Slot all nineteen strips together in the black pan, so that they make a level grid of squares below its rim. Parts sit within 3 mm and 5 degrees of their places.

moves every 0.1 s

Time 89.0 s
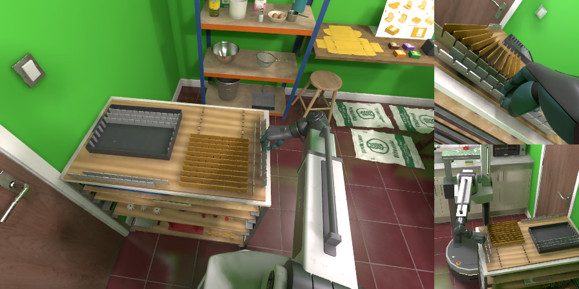C554 R554684385476597503404475511002t515540621i524558622m506556622r492530573l483531564e586638360 E510553

Rr500501503l500501503
Rt500498501m500502500r500501503l500501502
Rm500501500l500501502
Rl500501503
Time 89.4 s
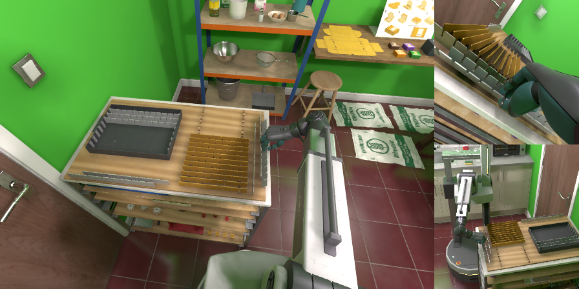C554 R555684385476597503404475511005t515537622i524557622m506558623r492531577l482532568e586638360 E510553

hold
Rt500501500
Rt500502500i500499500m500498500
Rt500505500i500496499m500495500
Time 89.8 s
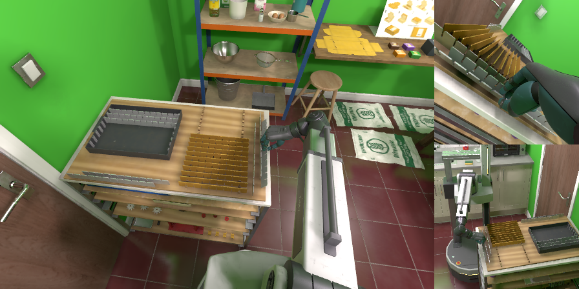C554 R555684385476597503404475511005t515538622i524557622m506557623r492531578l482533570e586638360 E510553

Rt500506500i500496499m500494500
Rt500503500i500496499
Rt501505497i500499500m500498498r500500499l501500500
Rt501507497r500499496l501499497
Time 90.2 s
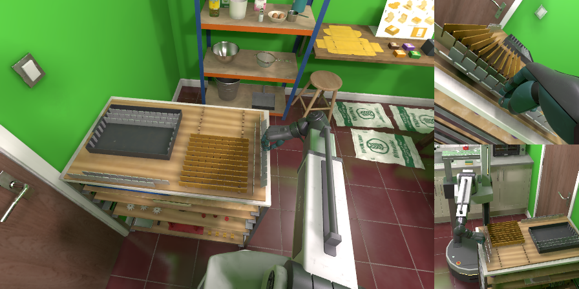C554 R555684385476597503404475511000t515539623i524554621m507554624r492531578l482533570e586638360 E510553

Rt501507497i500501500l501499496
Ri499499500m499497499r500499496
R502498500500499500500t501510496i499496499m499494498r500499496l501499497
R503496500t502515494i498493498m499492496r500499496l501499496
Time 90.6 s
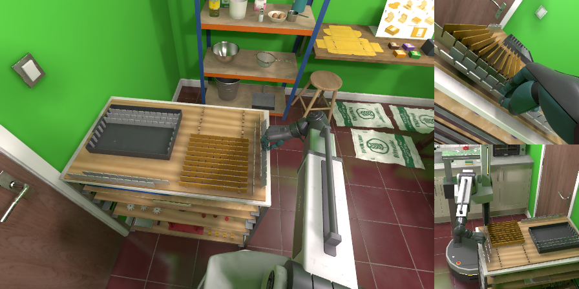C554 R555684385476597503404475511000t515541622i523555621m506555623r492530574l483531566e586638361 E510553

R505492500500499500500r500499496
R507489500t502515494m500492497r500499496l501500496
R507483500m500492497r500499496l501500496
R506478500r500499496
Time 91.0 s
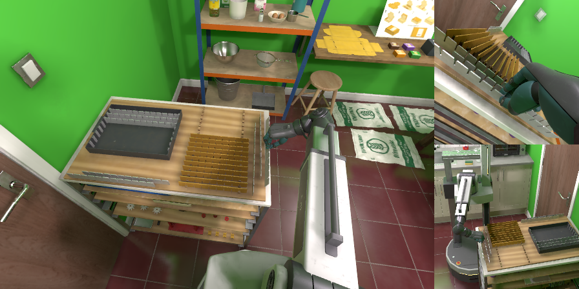C554 R557679384476597503404475510000t515541622i523554621m507554623r492529569l483531561e588634361 E510553

R505478500r500499496l501500497
R504482500
R502489500r500500497
hold
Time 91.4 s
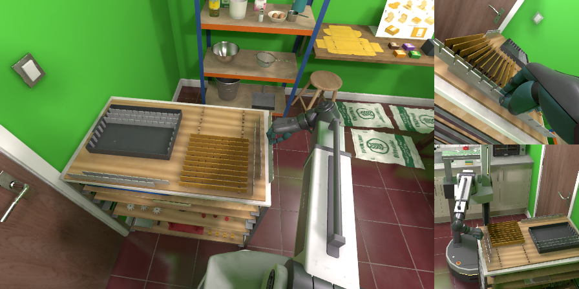C554 R558671384476597503404476510000t515541622i523554621m507554623r492528566l484531558e589628360 E510553

hold
hold
R497490502500501500500
R491481503500503499500
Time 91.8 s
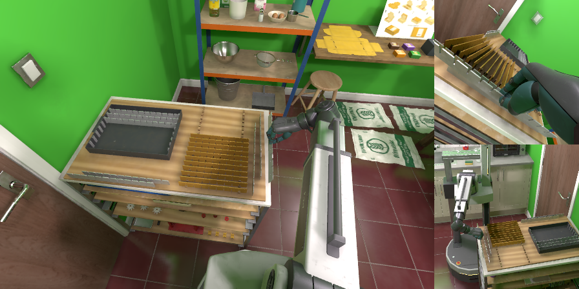C554 R558670384476597503404475511000t515541622i523554621m507554623r493528565l484531557e588627360 E510553

R475483506500507498500
R458491509500512498500
R448496511500515498500
R446498511500516498500
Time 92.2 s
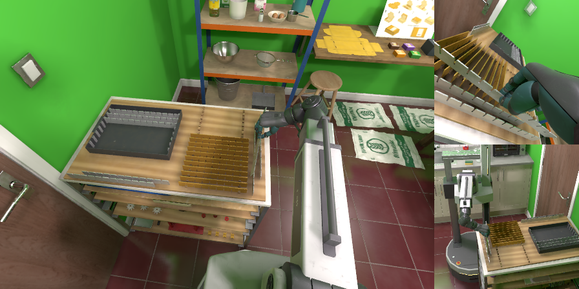C554 R543665388480598506405479525000t515541622i523554621m507554623r493528565l484531557e574621357 E510553

R445499511500517498500
R445500512500517498500
R445500512500516498500
R445499512500516498500
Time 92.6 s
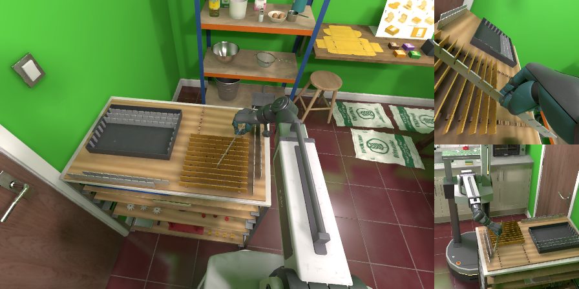C554 R520665392485599509413483546000t515541622i523554621m507554623r493528565l484531557e552620353 E510553

R445499512500517498500
R445499512499517498500
R444500512499516498500
R445500512499516498500t501514493m498492495r499501498
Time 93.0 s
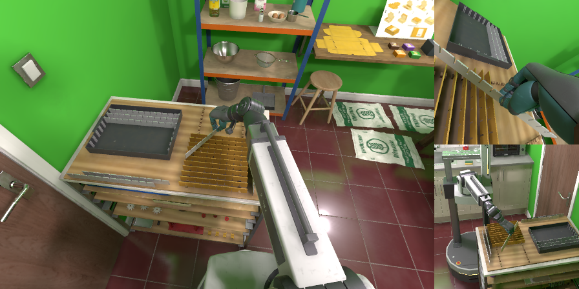C553 R496671396491599509426487566000t515541622i523554621m507554623r493528565l484531557e529624351 E510553

R445499513499516498500
R445499513499516498500
R445499513499516498500
R445499512499516498500
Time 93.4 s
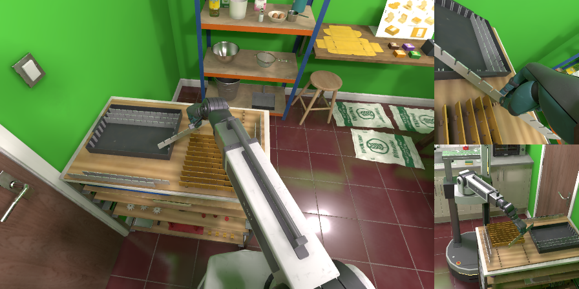C553 R474671401497600508442492581000t514541621i523554621m505553622r492529565l483531557e504623353 E510553

R445499513499516499500
R445500513498516499500
R446500513498517499500
R446499512498517499500
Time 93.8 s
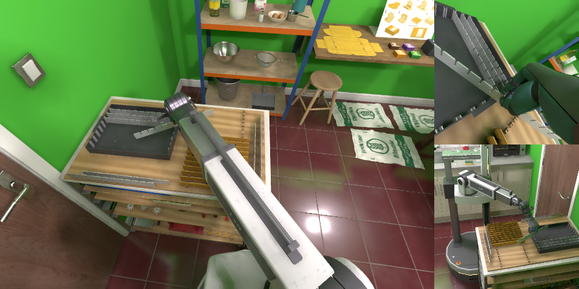C553 R450671406501600506463495593000t514541621i523554621m505553622r492529565l483531557e477622357 E510553

R446499512498516499500t501514494m500493497r500500498
R446499513498516499500
R446500513498516499500
R447500513497516500500
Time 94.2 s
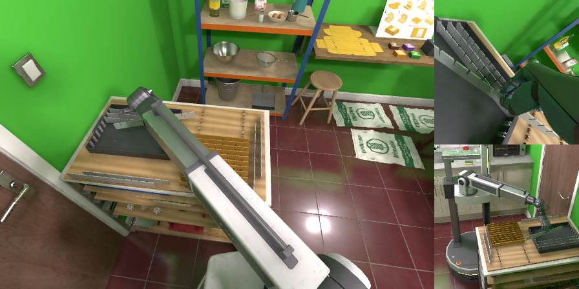C553 R428670411504600502486499599000t514541621i523554621m505554623r492528564l483531557e450621364 E510553

R449499512497515500500
R455500511498513500500
R468505508499509500500
R483510505499505500500
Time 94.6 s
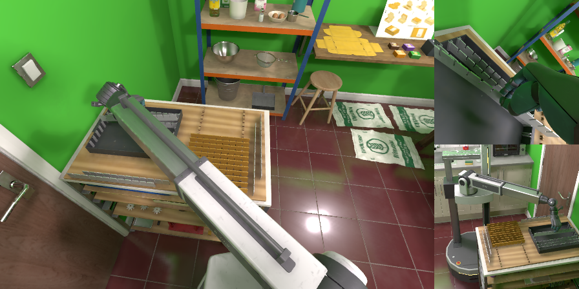C553 R409671415505600498505502600000t514541621i523554621m505553623r492528564l483531557e427621370 E510553

R494508502
hold
hold
hold
hold
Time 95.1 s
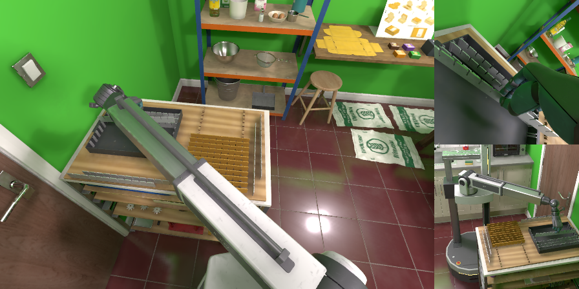C553 R407673415505600497506503600000t514541621i523554621m505553623r492528564l483531557e425623371 E510553

hold
R502498501500501500500
hold
R501499501
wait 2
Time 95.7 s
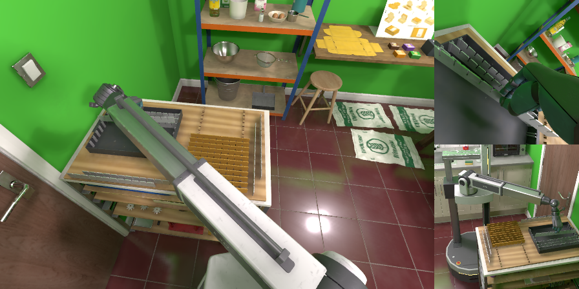C553 R407673415505600497507503600000t514541621i523554621m505553623r492528564l483531557e425623371 E510553

R501501500501501501500
R501503499502501503500
R501505499502501502500
R501505500
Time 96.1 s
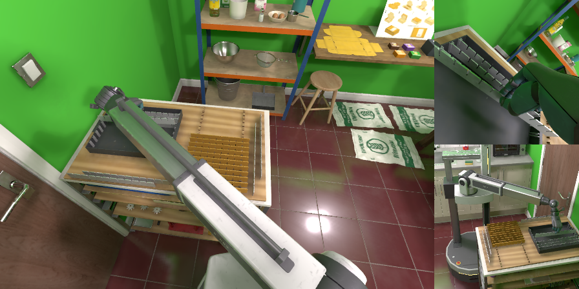C553 R407675415502600499508501600000t514541621i523554621m505554623r492528564l483531557e426624369 E510553

R501505501
R501505501
R500505501
R499504501
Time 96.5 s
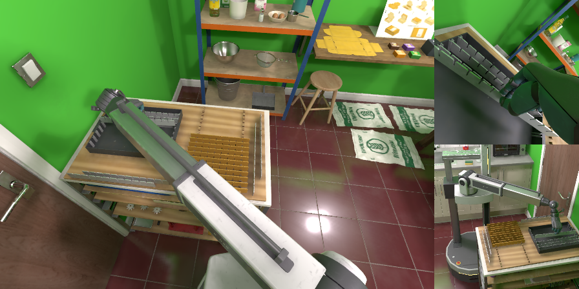C553 R407677415503600499508501600000t514541621i523554621m505553623r492528564l483531557e425626369 E510553

R499503500
R500503500500500501500
R501503501
R501503501500500502500
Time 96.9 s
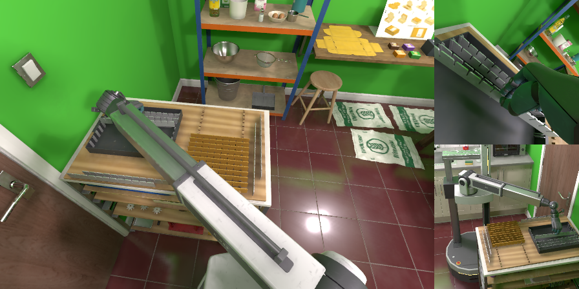C553 R406679415502600499508500600000t514541621i523554621m505553623r492528564l483531557e425628369 E510553

R501503500
R501503500500500502500
R502504501500500502500
R503504501500500502500
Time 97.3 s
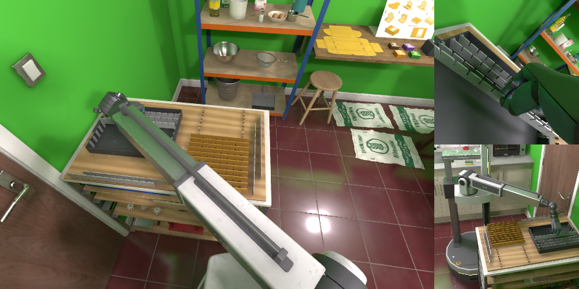C553 R406680415499600499508501600000t514541621i523554621m505553623r492528564l483531557e426629369 E510553

R502503501500500502500
hold
hold
Rt501513495m500492496
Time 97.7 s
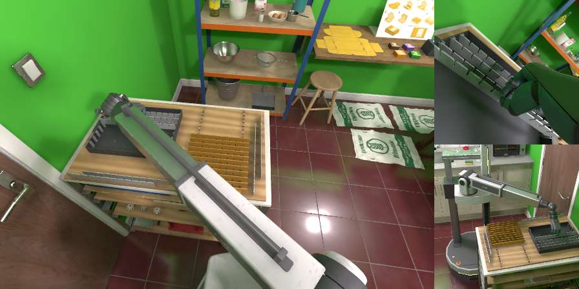C553 R407681415498600499508501600000t514541621i523554621m505553623r492528564l483531557e427630369 E510553

R501500500
R502505500501500500500
R502510500
R501512500501500500500
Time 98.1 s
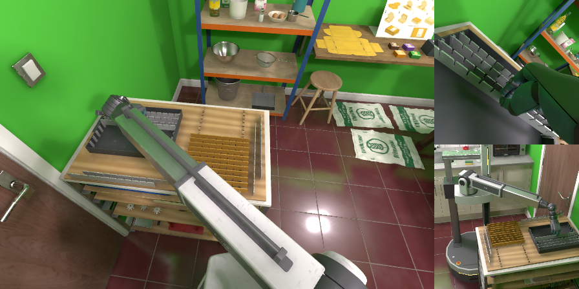C553 R407683415498600500508500600000t514541622i523554621m506553623r492528564l483531557e428632369 E510553

R501512500t501510496i500496499m500494497
R502508500t500504499i500499500m500498499r500500499l500501500
Rt500499500i500501500m500501500r500500499l499500500
Rr499500500l500500501
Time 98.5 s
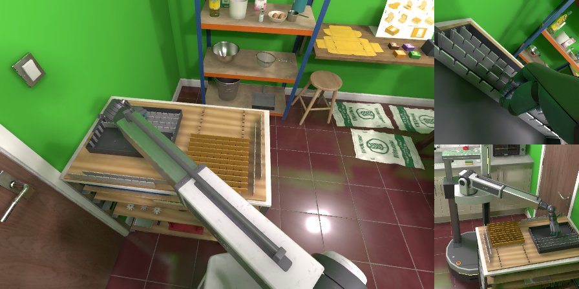C553 R407687415498600501508499600000t514540622i523554621m506554623r492528564l483531556e428636368 E510553

Rt500499500i500501500m500501500r500500501l501500500
Rr500500501l501500500
Rt500498500i500502501m500502500r500500499
Rr500500499
Rm500502500r500500501l500500502
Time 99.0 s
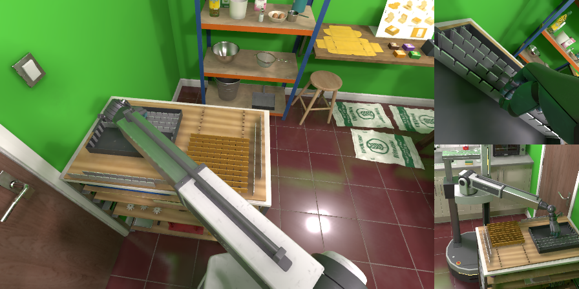C553 R407687415498600501508499600004t514538622i523557622m506556623r492528565l483531556e428636368 E510553

Ri500501500m500502500r500500503l499501505
Ri500501500r499502509l500500506
Rt501500500l500501509
Rr499501505l500500505
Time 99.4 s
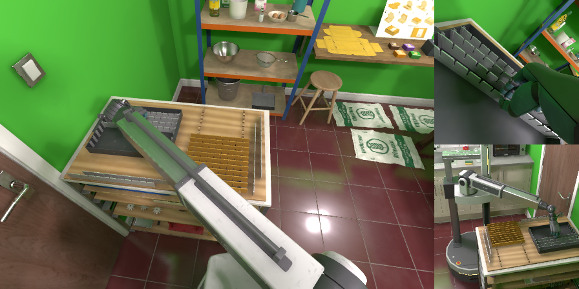C553 R407687415498600501508499600006t514537622i523558622m506558623r492530572l483531563e428636368 E510553

Ri501501500r500501503l500501504
Rr500501503l500501502
R501498501t500498500i500502500m500501500r500501503l500501502
R501489501t500497500i500503501m500502500l500501502
R503478501500499500500m500502500l500500504
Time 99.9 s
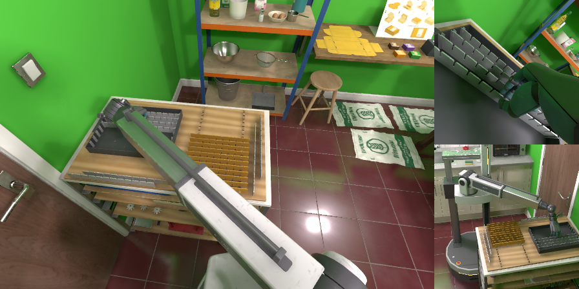C553 R407685415498600501508499600009t515536622i524560622m506559623r492531577l482532567e428634368 E510553

R511470499501497500500i500501500r500500501
R522470497501493500500l500500502
R537479495501489500500
R549491493501485500500
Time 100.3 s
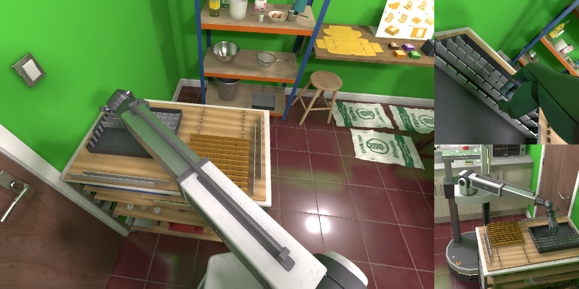C553 R415674413498600502499498600011t515534622i524561622m506561623r492531578l482532570e438625366 E510553

R556498492502483500500
R556500491502483500500
R556500491502483501500
R556500492502483501500
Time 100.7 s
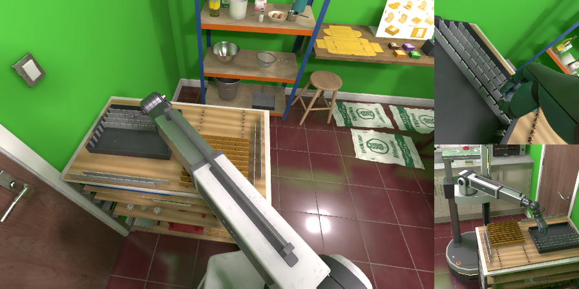C553 R438674410497600504475495597011t515534622i524561622m506561623r492531578l482532570e466625361 E510553

R557500492502483500500
R557500492502483500500
R556500492502483501500
R556500492501483501500
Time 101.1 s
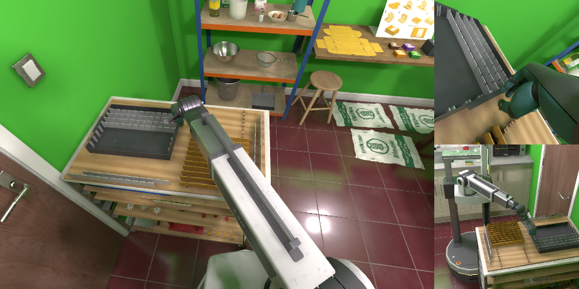C553 R461674406494600507452491587012t515534622i524561622m506561623r492531578l482532570e492626358 E510553

R556500492501483500500
R556500492502483501500
R556500492502483501500
R557500492501483501500
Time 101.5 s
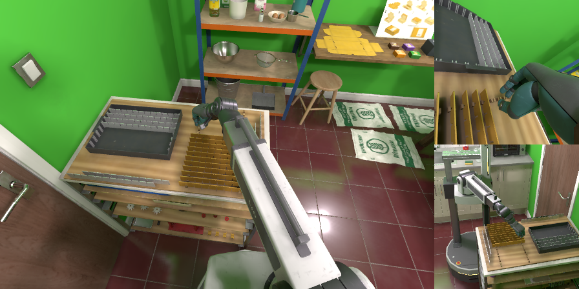C553 R484674403491599508432488573012t515534622i524561622m506561623r492531578l482532570e517627357 E510553

R556500492501483501500
R556500493501483501500
R556500493501483501500
R557501493501482501500
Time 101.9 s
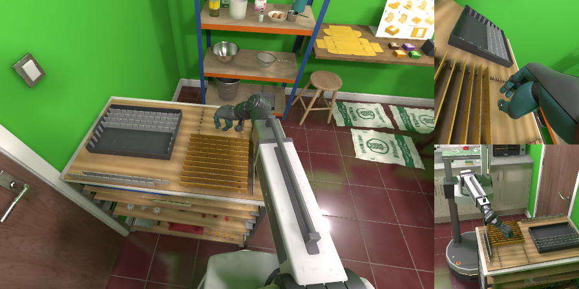C553 R507674399487599508417485554012t515534622i524561622m506561623r492531578l482532570e540628359 E510553

R557501492500482501500
R557501492500483501500t500502500i500502501m500498500
R556501493500483501500i500499500
R556502493500483501500
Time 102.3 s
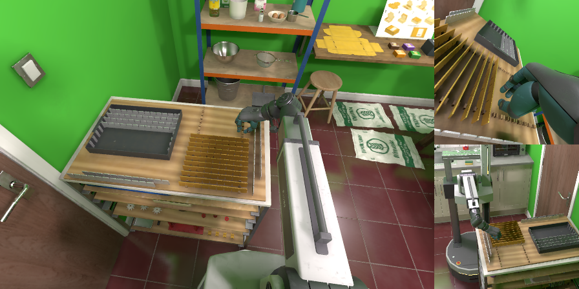C554 R531668397483598506407482532010t515535622i524562623m506559623r492531578l482532570e563623364 E510553

R553504493499483501500t500502499i500501500
R547508494499485501500t501506498i500499500m500497499r500500498l500500499
R531514497499490500500t500501500i500501500m499500500r500500499l500500501
R515518499499495500500t500499501i500498500m500501500
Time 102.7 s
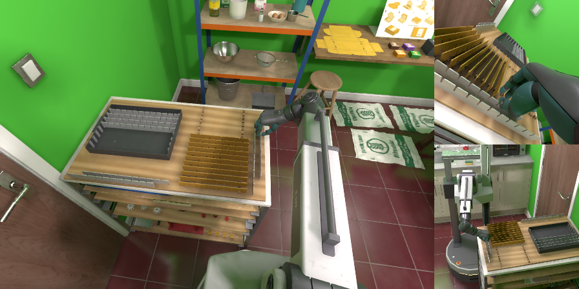C554 R549672394479598503403479512005t516539621i524561622m506557623r492531578l482532569e580627369 E510553

R505513500t500501500i500501500m500499500l500500501
Rt500498500i500498499m500501500
Ri500498500
hold
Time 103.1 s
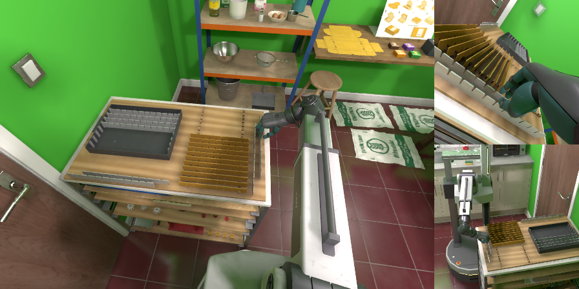C554 R550675394479598502403479511007t515537621i524559622m506558623r492531578l482532570e581629369 E510553

hold
hold
hold
R500501500
hold
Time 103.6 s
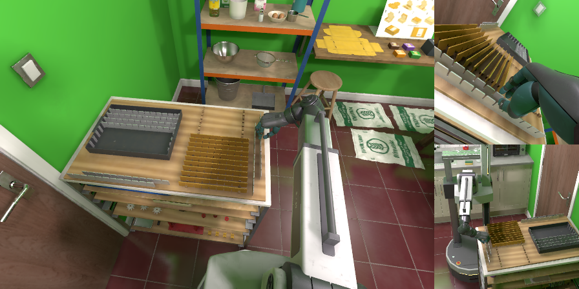C554 R550675394480598502403480511008t515536622i524558622m506559623r492531578l482532570e581629369 E510553

hold
hold
R501507501500500501500
R502513501500500502500
R502515500500500502500
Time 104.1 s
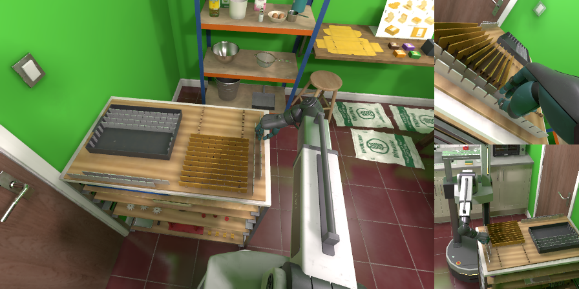C554 R550678394479598502403478511008t515536622i524558622m506559623r492531578l482532570e581632370 E510553

R502513500
R501511500500500501500
R501510501
R501506501500500499500
